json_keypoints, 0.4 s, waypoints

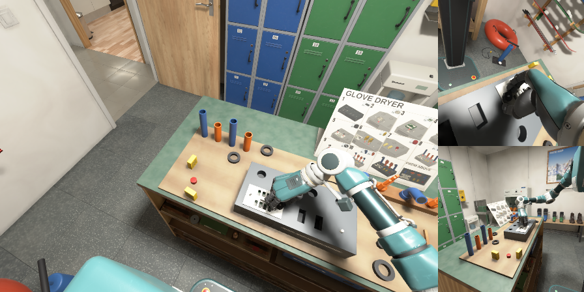R 432 -58 106, 1 -1 -100, -55 84 -1, 34, tips 15 22 124, 24 71 126, 7 71 125, -10 40 66, -21 39 60. Base. Camera 123 26 731, 56 25 -79, 40 -92 0
{"arm": {"points": [431.1, -56.9, 225.5, 446.7, -80.3, 105.8, 416.9, -35.0, 105.3], "thumb": [14.6, 22.1, 124.4], "index": [23.6, 71.3, 125.7], "middle": [6.6, 71.4, 125.4], "ring": [-9.9, 40.1, 65.9], "little": [-21.1, 39.4, 59.8]}, "base": [0.0, 0.0, 0.000]}

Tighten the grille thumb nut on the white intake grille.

{"arm": {"points": [432.7, -55.9, 225.2, 453.6, -61.8, 105.1, 410.5, -50.6, 105.3], "thumb": [14.7, 27.1, 124.4], "index": [23.6, 65.3, 125.7], "middle": [6.6, 66.4, 125.5], "ring": [-9.9, 40.8, 65.0], "little": [-21.8, 39.2, 59.2]}}
